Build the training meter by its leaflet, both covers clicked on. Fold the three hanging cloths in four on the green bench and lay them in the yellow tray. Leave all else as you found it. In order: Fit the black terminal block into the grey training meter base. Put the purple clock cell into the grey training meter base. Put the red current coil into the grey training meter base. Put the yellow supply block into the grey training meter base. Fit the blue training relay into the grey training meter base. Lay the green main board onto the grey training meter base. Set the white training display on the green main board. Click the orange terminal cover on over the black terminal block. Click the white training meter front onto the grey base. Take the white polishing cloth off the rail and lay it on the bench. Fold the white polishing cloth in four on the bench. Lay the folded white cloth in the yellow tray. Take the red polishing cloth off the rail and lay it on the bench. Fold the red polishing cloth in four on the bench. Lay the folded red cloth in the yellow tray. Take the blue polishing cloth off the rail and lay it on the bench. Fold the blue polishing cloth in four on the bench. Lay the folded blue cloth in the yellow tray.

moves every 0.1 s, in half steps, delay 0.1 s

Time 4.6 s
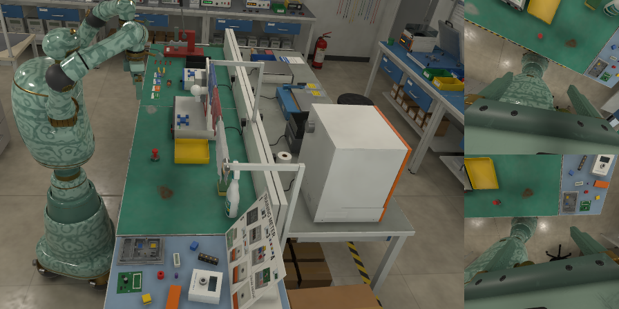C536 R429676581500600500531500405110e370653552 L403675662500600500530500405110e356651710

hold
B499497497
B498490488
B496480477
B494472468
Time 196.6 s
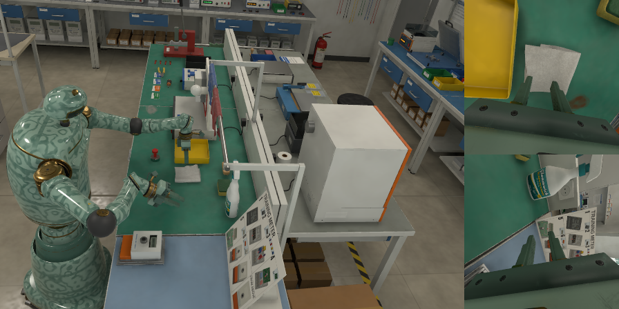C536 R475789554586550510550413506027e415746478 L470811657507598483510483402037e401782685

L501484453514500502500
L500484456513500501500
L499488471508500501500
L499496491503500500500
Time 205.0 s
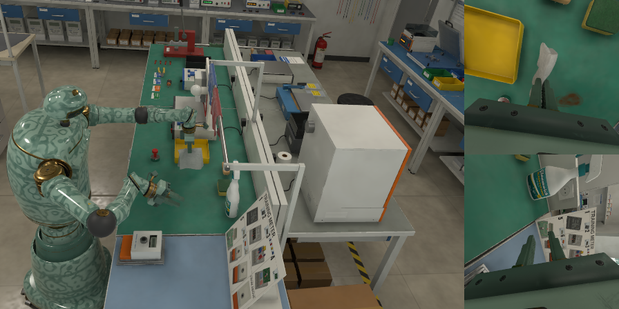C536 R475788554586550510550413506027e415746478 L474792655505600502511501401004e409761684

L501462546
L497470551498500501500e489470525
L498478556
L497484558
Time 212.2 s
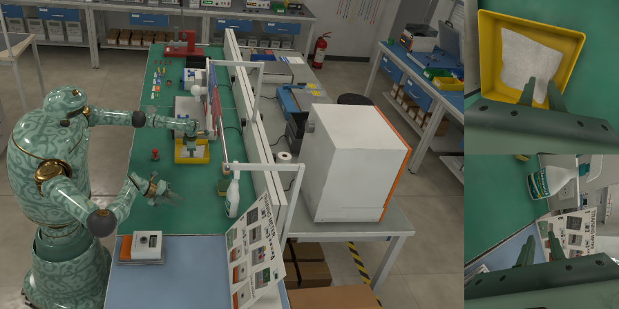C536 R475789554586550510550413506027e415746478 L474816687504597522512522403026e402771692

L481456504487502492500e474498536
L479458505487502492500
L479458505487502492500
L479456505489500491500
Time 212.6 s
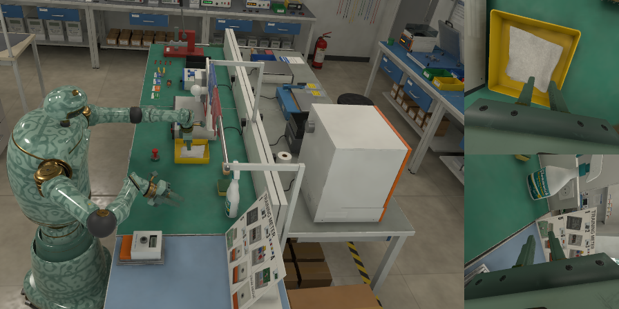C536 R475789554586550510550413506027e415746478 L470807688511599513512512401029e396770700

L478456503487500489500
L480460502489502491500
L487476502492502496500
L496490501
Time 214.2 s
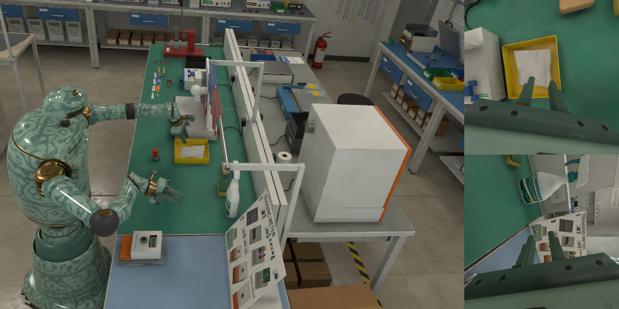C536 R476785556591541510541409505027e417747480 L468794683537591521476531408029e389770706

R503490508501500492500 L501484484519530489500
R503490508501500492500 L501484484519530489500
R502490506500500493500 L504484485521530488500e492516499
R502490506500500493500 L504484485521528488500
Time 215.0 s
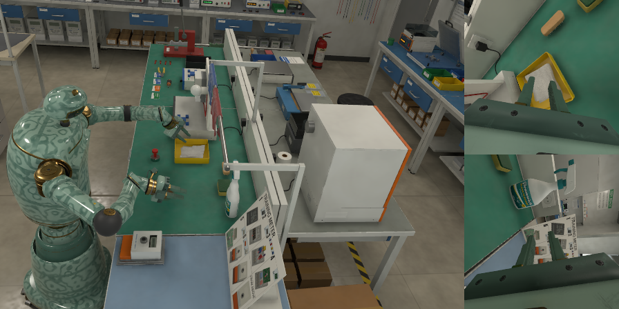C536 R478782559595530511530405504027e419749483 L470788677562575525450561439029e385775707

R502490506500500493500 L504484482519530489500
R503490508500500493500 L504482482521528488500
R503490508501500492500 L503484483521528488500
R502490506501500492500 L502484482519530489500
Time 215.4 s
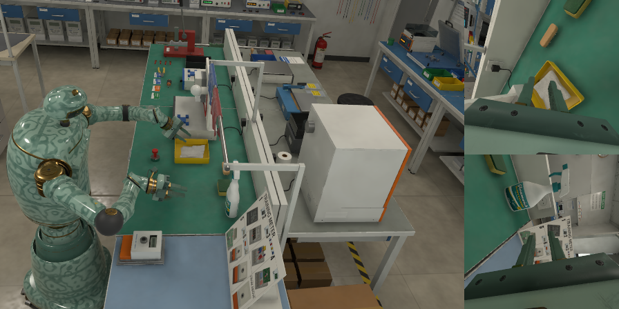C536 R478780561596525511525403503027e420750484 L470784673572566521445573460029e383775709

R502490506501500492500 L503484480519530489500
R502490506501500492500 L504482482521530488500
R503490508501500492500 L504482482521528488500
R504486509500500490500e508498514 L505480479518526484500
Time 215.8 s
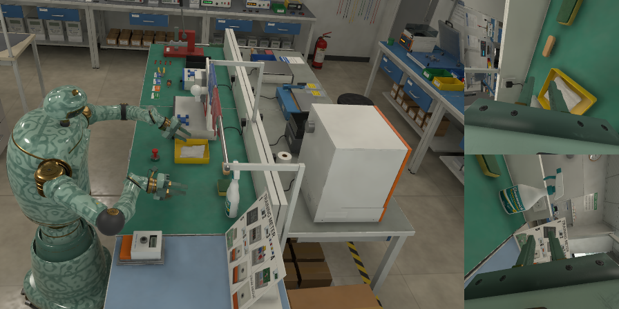C536 R479778562598519511519402502027e421751485 L472781670581557514446582484029e380775711

R508478514501500484500e510500517 L507476475513516476500
R509470520504500478500e512506521 L508470473507506468500
R509468520503500473500e512512521 L509464471503500463500
R509466523503500473500e513510525 L511464470504500460500
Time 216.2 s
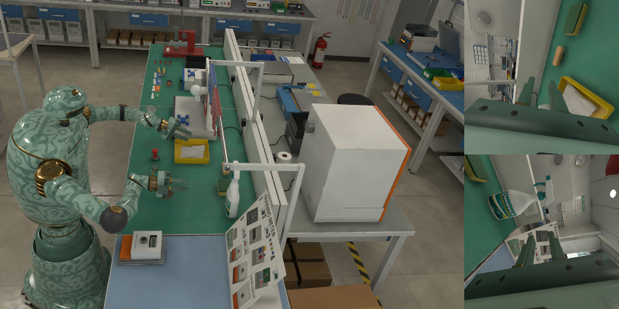C536 R481773566599506511506400501027e423751489 L473776665591540510461592496029e378777711

R511466522503500473500e513510525 L511462470504500460500
R509466523503500473500e513508525 L509464471504500460500
R508466521503500473500 L510464473504500460500
R509464520503500473500 L511460475504500460500
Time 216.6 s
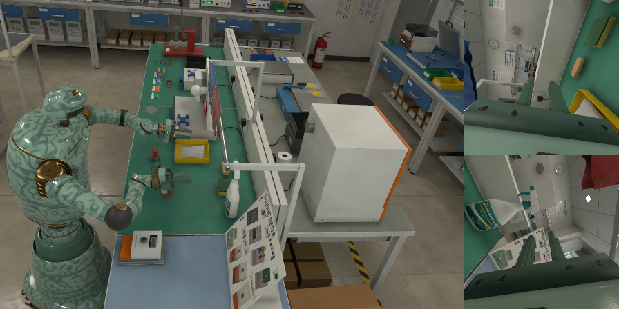C536 R483766570599487511487401499027e425754494 L476768659599512511488599499029e378783708

R509466520503500473500 L510462473502500462500
R508468521503500473500 L511462475504500460500
R508468521503500473500 L513462476505500462500
R509466520503500473500 L511462477505500462500
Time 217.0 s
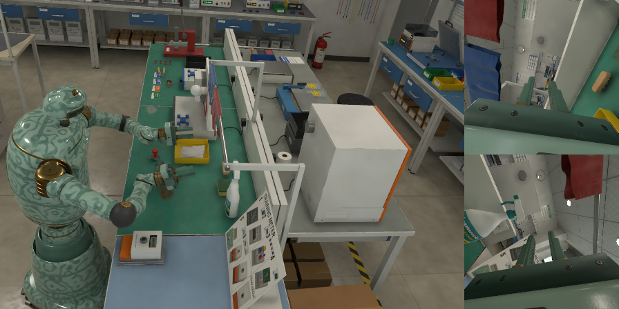C536 R485759575594468510468405496027e428755499 L478761653598485512515599502029e380788703

R509464520502500472500e512496531 L511460477504500460500
R509462523504500470500e513494535 L512460479504500460500
R512460524504500470500 L515458480505502462500
R513462525502500469500 L514458482505502462500e526500474
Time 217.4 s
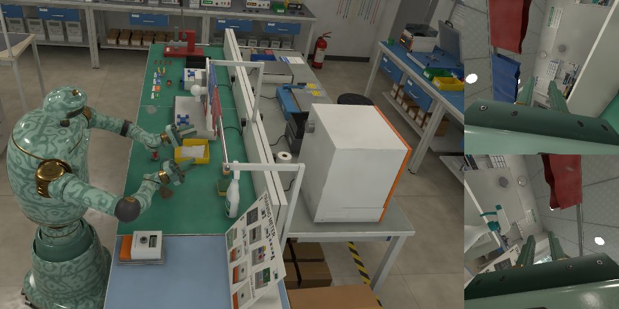C536 R488752580585449509449414494027e430755506 L481753649590458511541591504029e384792697

R513462522504500468500 L514460482504500460500e529498472
R513462522504500468500 L516460484504500460500
R513462522502500469500 L516460484505500462500
R512464524502500469500 L516460484505500462500
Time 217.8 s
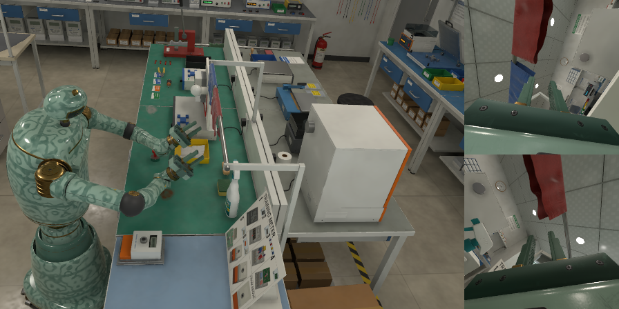C536 R491744585571430508431428493027e432756514 L485744645575435509565576507029e390792691

R512464524505500469500 L516462484505500462500
R511466522504500470500 L514464485503500463500
R507472517503500476500 L511470487504500470500
R504478512501500484500 L505478489502500479500
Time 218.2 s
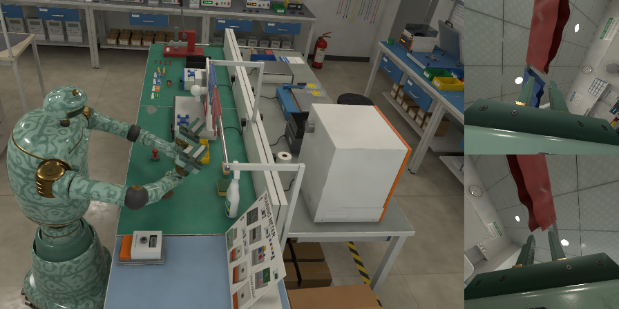C536 R494737589554416506417445491027e433757524 L488737642556417507582556509029e398789682

R502488506501498492500 L501488494502500489500
hold
R497498500500500500500 L498498501500500500500
R497498500
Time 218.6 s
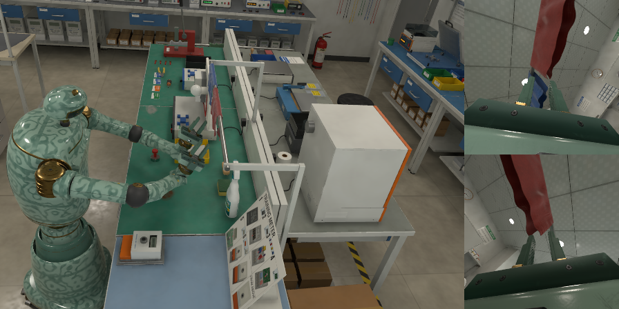C536 R494735591550413506414450490027e433758528 L489735641550413505586550510029e401788679

hold
hold
R502496499 L503496500
R506490498500500500503 L507490500
R510484497 L512484499
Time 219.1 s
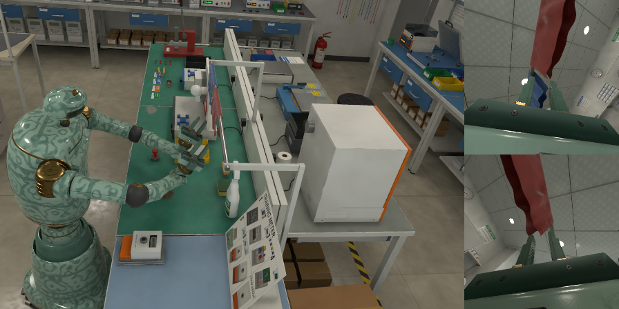C536 R494735590550413506414450490027e433757528 L489735641550413506586550510029e401788679

R513480498e502482506 L513482501
R515480497 L516480501
R515480497 L516480501500500500503
R515480497 L517480500
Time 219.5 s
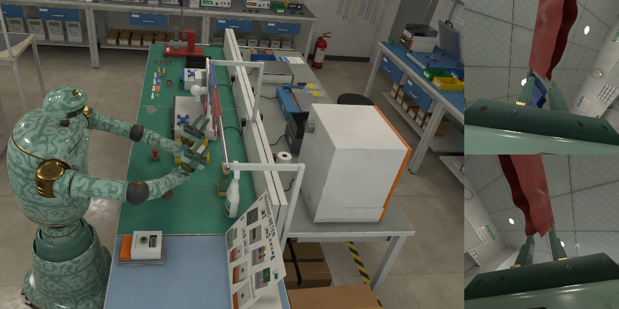C536 R497731590550413506414450490030e433754529 L492731641550413506586550510029e403785677

R515480497 L514478500
R513480498 L513480501
R513478501 L510478500
R513478501 L507478500
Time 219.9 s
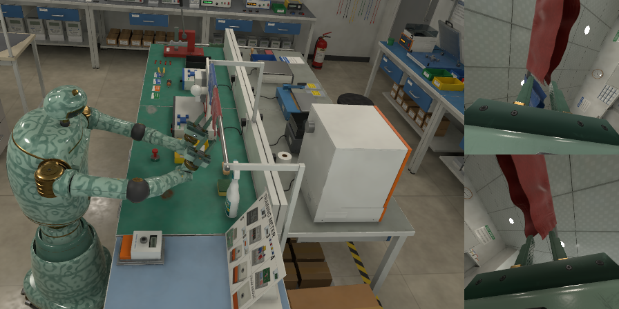C536 R501727589550413506414450490030e434752530 L496728641550413506586550510032e406782675

R513478501 L506478501
R511478502 L506478501
R510476500 L506478501
R510476500 L508480501
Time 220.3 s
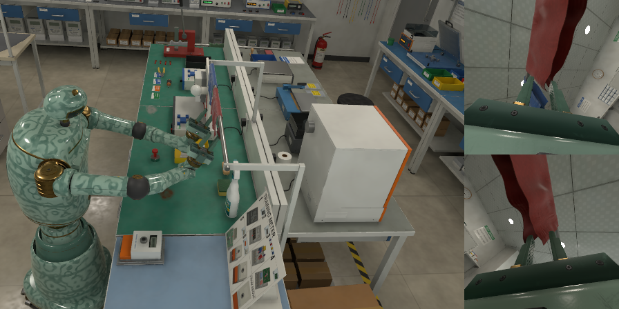C536 R504722590550413506414450490030e434749532 L498723641550413506586550510032e408779675

R508476501 L511482502
R506482501 L508486501
R503486500 L506490501
hold
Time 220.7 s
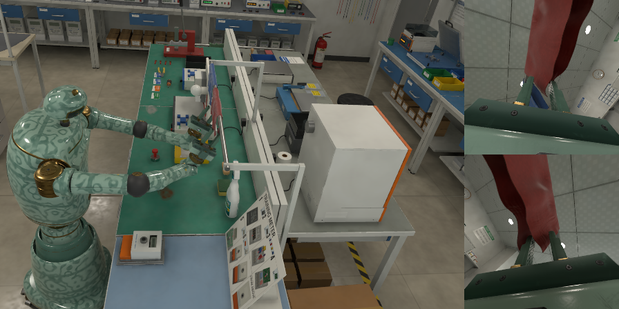C536 R506719590550413506414450491030e434748533 L500720642550413506586550510032e409777674

hold
hold
hold
R499498498500500500490 L497498500500500500468
R499498498500500500490
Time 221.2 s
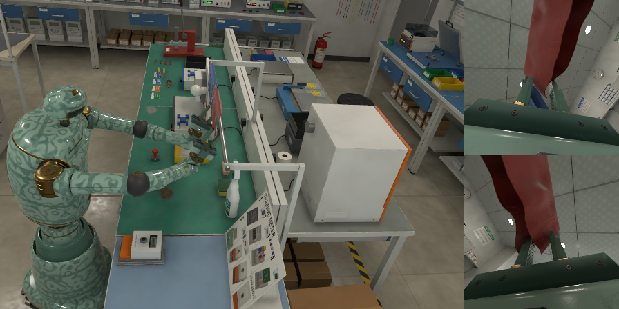C536 R506718590550413506414450491030e434747533 L500719642550413506586550510032e409776673

R498498501500500500490
R498498501500500500490
R497498500500500500495
R499498498500500500495
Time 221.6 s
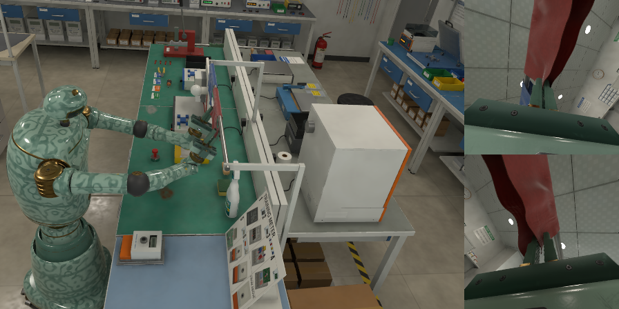C536 R506718590550414506414450491010e434747533 L500719642550413506586550510002e409777674

hold
hold
hold
hold
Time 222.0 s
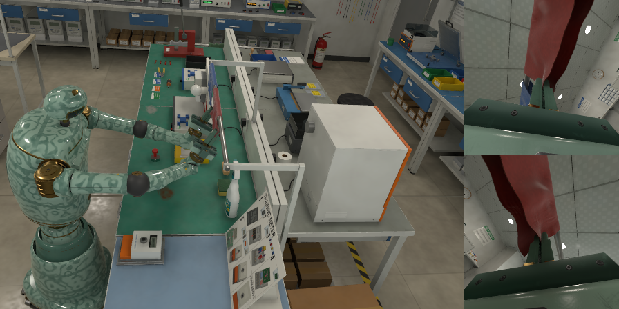C536 R506718590550414506414450491002e434747533 L500719642550413506586550510002e409777674

hold
hold
hold
hold
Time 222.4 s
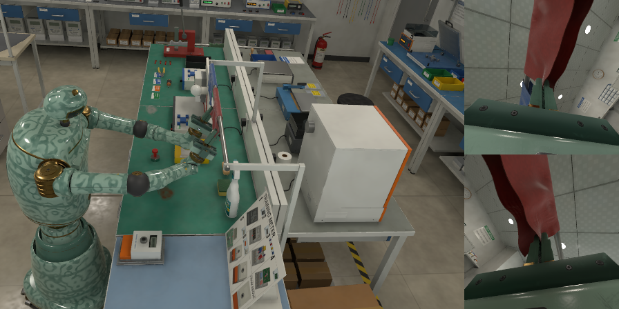C536 R506718590550414506414450491002e434747533 L500719642550413506586550510002e409777674

hold
hold
hold
hold
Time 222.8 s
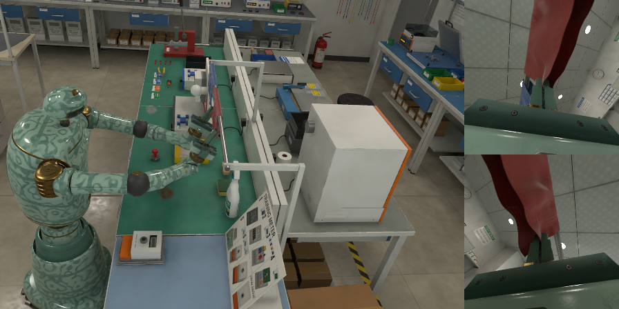C536 R506718590550414506414450491002e434747533 L500719642550413506586550510002e409777674

hold
hold
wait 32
R489488498e499482491 L492488499500500503500
R479478498499500506500e500472476 L480474497499500506500
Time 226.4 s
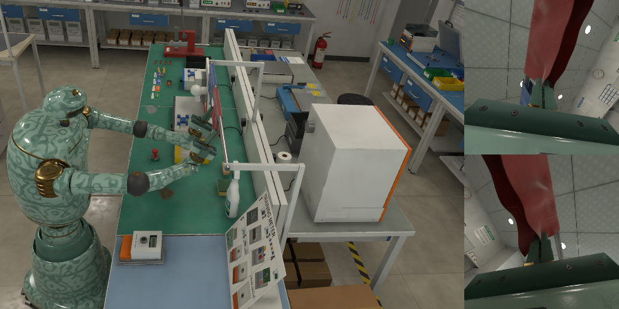C536 R506718590550414506414450491002e434747533 L500719642550414506586550510002e409777674

R468464496499500508500e499464461 L469460498499500508500
R462456495500500510500 L463454497500500510500e490494534
R461450493500500510500 L463450497500500510500
R460448496498500511500 L462446495500502510500
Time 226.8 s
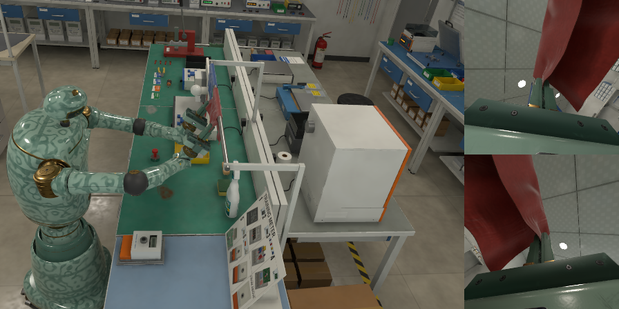C536 R500710589555417506418444491002e433740526 L494711641556417506582556509002e407776679

R460450496498500511500 L462446495498502511500
R462450495498500511500 L463446497498500511500
R465448495498500514500e486456470 L466446497499500513500
R466446497498500514500e483450473 L467444499499500516500
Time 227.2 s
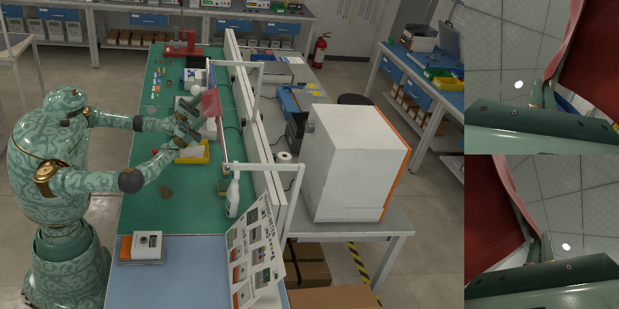C536 R492700588563422507423437492002e432732519 L487700641562422507577563508002e406774683

R466444497498500514500 L467444499500500517500
R469444498499500516500 L470446499500498517500
R469444498499500516500 L472446498497498517500
R469446498499500516500 L470444499497500517500e508454504
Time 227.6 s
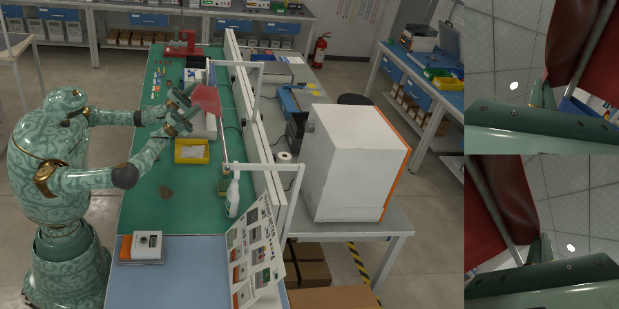C536 R485687588572431508432427493002e427721513 L480687640572431508568573508002e407767686

R469444498499500516500 L469444498497500517500
R467444499499500516500e477456489 L470444499497500517500
R469446498497500517500e476456490 L470446499498500518500
R470446496497500517500e474456491 L470446499500500517500
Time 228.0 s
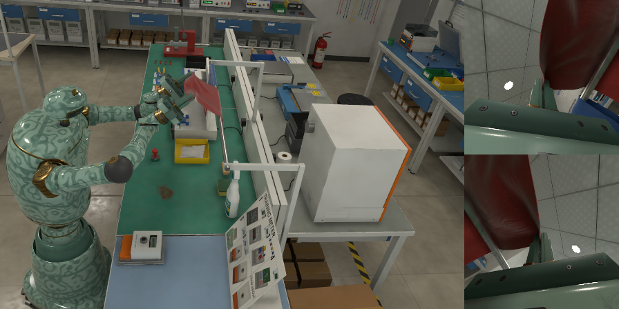C536 R480677587579439509439421494002e424714511 L474677640579439509560579506002e409760686

R469444498499500516500 L469444498499500516500
R467446499499500516500 L470444499497500517500
R469446498497500517500 L470446499497500517500
R469446498497500517500 L470446499497500517500
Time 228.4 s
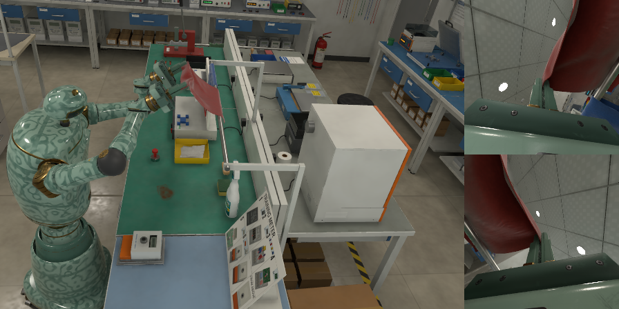C536 R474666587586449509449414495002e419706510 L468665640586449509550586505002e411749683

R466444497499500516500 L469444498497500517500
R469446498499500516500e469460505 L470446499499500516500
R474458499499500513500 L476458500499500513500
R482470498499500508500 L483470500499498508500
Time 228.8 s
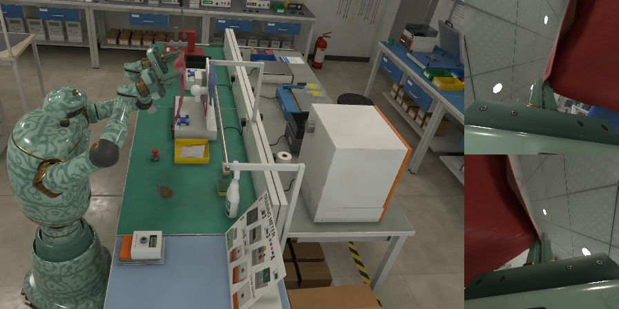C536 R468655586591460510460409496002e414698511 L462655640591460510540592504002e413737678

R492486499 L490484500
R497494500 L497494500498500501500
hold
hold
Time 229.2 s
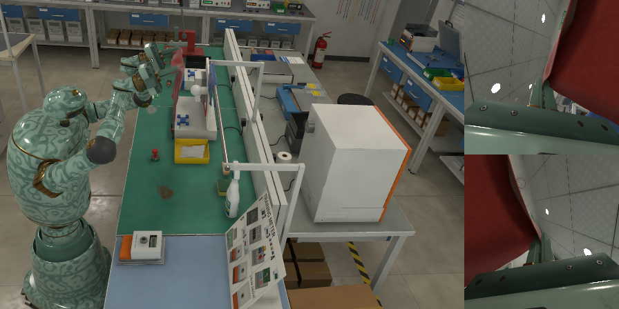C536 R466652586592462510462407496002e411695512 L461652640592462510537593504002e413732675

hold
R499500498
hold
hold
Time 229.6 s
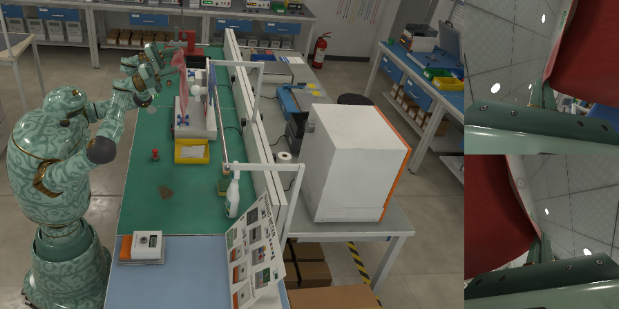C536 R466652586592462510462408496002e411695512 L461652640592462510537593504002e413732675

hold
hold
hold
hold
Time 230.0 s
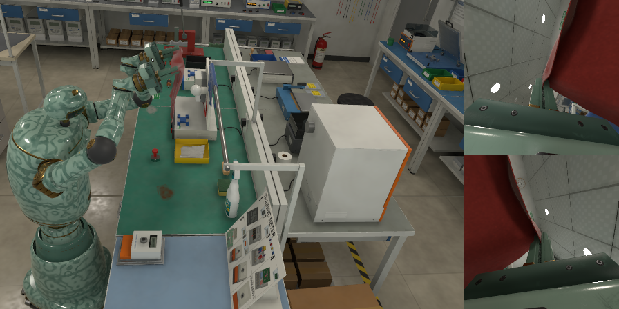C536 R466652586592462510462408496002e411695512 L461652640592462510537593504002e413732675

hold
hold
hold
hold
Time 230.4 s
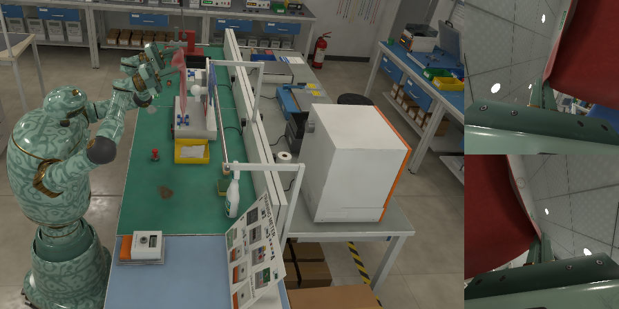C536 R466652586592462510462408496002e411695512 L461652640592462510537593504002e413732675

hold
hold
hold
hold
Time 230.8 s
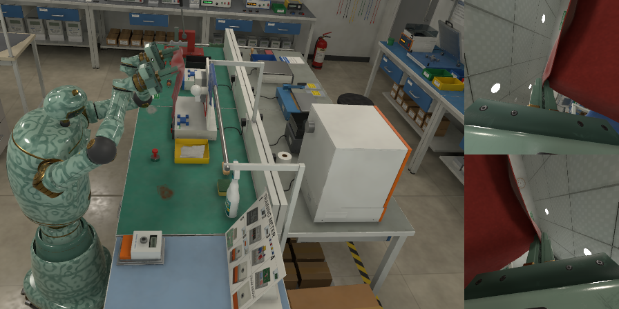C536 R466652586592462510462408496002e411695512 L461652640592462510537593504002e413732675

hold
hold
hold
hold
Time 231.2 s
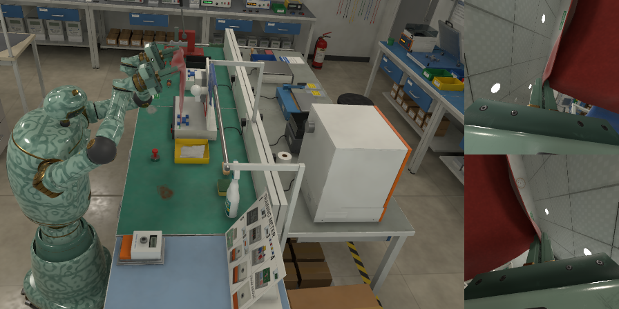C536 R466652586592462510462408496002e411695512 L461652640592462510537593504002e413732675

hold
hold
hold
hold
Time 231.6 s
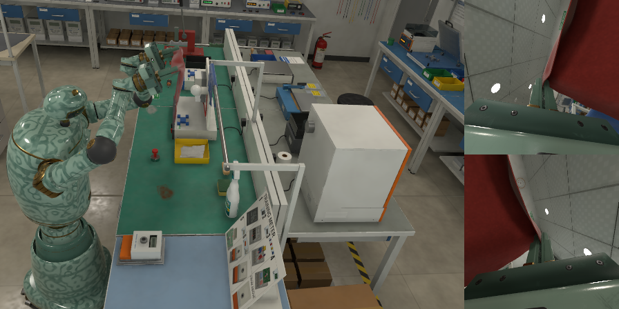C536 R466652586592462510462408496002e411695512 L461652640592462510537593504002e413732675

hold
hold
hold
hold
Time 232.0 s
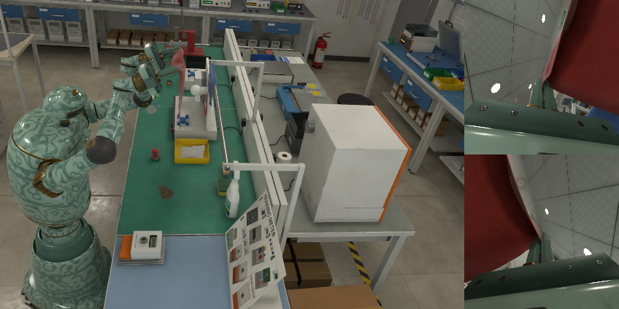C536 R466652586592462510462408496002e411695512 L461652640592462510537593504002e413732675

hold
hold
hold
hold
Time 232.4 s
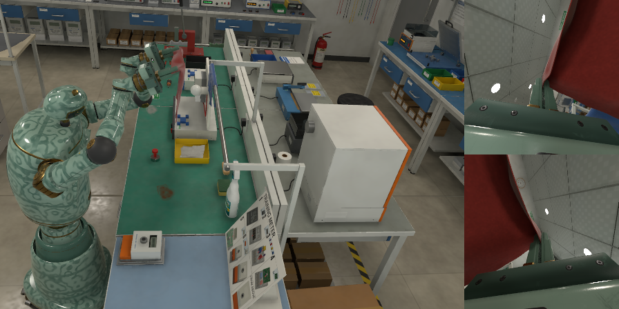C536 R466652586592462510462408496002e411695512 L461652640592462510537593504002e413732675

hold
hold
hold
hold
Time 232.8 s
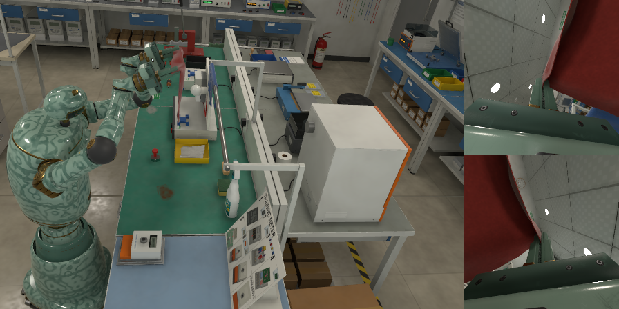C536 R466652586592462510462408496002e411695512 L461652640592462510537593504002e413732675

hold
hold
hold
hold
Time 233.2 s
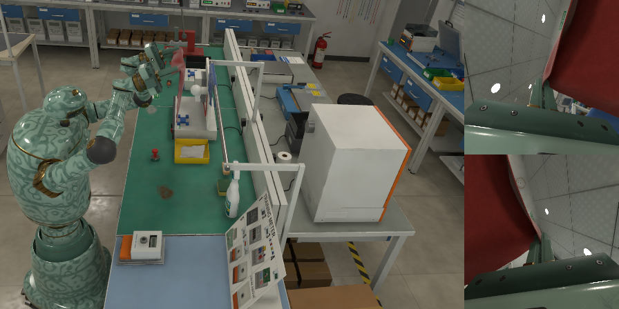C536 R466652586592462510462408496002e411695512 L461652640592462510537593504002e413732675

hold
R500516503501500504500 L500516503501500504500
R501536504499500508500 L499536506500500507500
R501556509499500513500 L501558512499500513500e500534514
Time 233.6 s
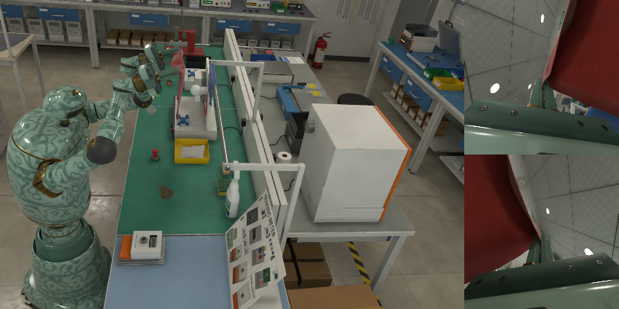C536 R466654586593464510464407496002e412696512 L461654640593464510536593504002e413733675

R503570510499500516500 L502570513499500516500e500540514
R502578513497500517500 L500576514497500517500e501548512
R504578512497500517500 L500578514497500517500e500548510
R504578512499500516500 L502576513498498518500
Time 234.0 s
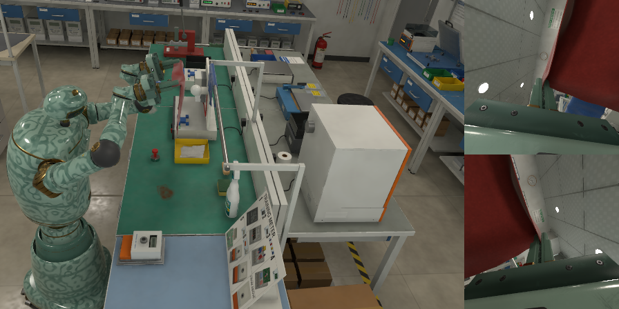C536 R467671589596475511476403498002e415700512 L461671643596475510525597502002e413744679

R501578512499500516500e513514508 L502576513500498517500
R501576512497500517500e511512509 L502576513499500516500
R501576512497500517500e511512509 L500578514497500517500
R502578513498500518500 L500578514497500517500
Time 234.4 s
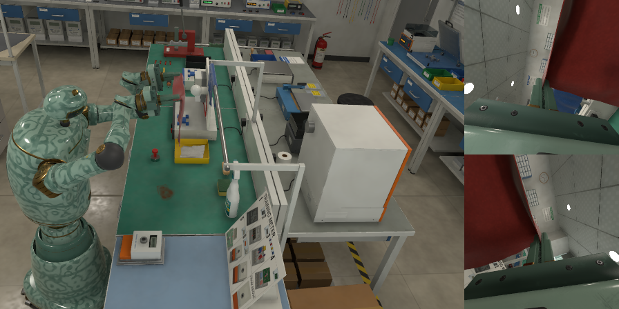C536 R467686591598485511485401499002e417702513 L462686646598485511515599502002e412752681

R503578510500500517500 L502578513498500518500
R503578510499500516500 L502576513498500518500
R501578512497500517500 L502576513498500518500
R503578510497502520500 L501578512498500518500
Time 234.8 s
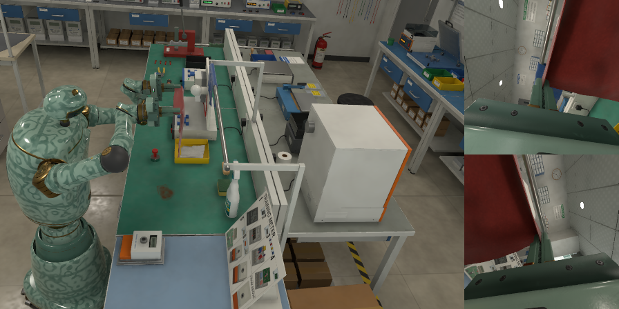C536 R468702594599497511497400500002e421706515 L462702648599497510503600500002e410762683

R503578510496502522500 L502580513498498521500
R504578512497500524500 L502580513497498524500
R504580512497500524500e511516512 L503578510499500526500
R503580510497500524500 L503578510499500526500
